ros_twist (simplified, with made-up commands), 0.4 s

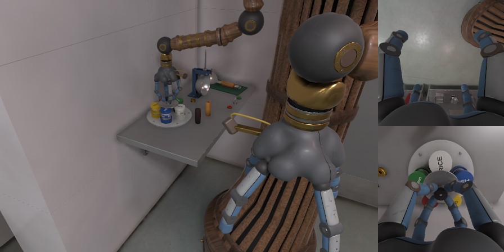R 346 -492 113, 0 0 -100, 100 -6 0, 30, tips 0 -25 179, 24 0 178, 0 25 179, -26 -1 179. L 397 516 361, 0 0 -100, 0 -100 0, 195, tips 0 110 179, 110 0 179, 0 -110 179, -110 0 179. Base. Camera 657 767 733, -27 -80 -53, -95 33 -1

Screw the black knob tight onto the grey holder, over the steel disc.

right_twist: {linear: {x: -0.001, y: -0.001, z: 0.000}, angular: {x: 0.00, y: 0.00, z: -1.86}}
right_gripper: {position: 0.016}
right_thumb: {thumb_x: 0.000, thumb_y: 0.000, thumb_z: 0.000}
right_index: {index_x: 0.000, index_y: 0.000, index_z: 0.000}
right_middle: {middle_x: 0.000, middle_y: 0.000, middle_z: 0.000}
right_ring: {ring_x: 0.000, ring_y: 0.004, ring_z: 0.001}
left_twist: {linear: {x: 0.000, y: 0.000, z: 0.000}, angular: {x: 0.00, y: 0.00, z: 0.00}}
left_gripper: {position: 0.195}
left_thumb: {thumb_x: 0.000, thumb_y: 0.000, thumb_z: 0.000}
left_index: {index_x: 0.000, index_y: 0.000, index_z: 0.000}
left_middle: {middle_x: 0.000, middle_y: 0.000, middle_z: 0.000}
left_ring: {ring_x: 0.000, ring_y: 0.000, ring_z: 0.000}
cmd_vel: {linear: {x: 0.000, y: 0.000}, angular: {z: 0.000}}
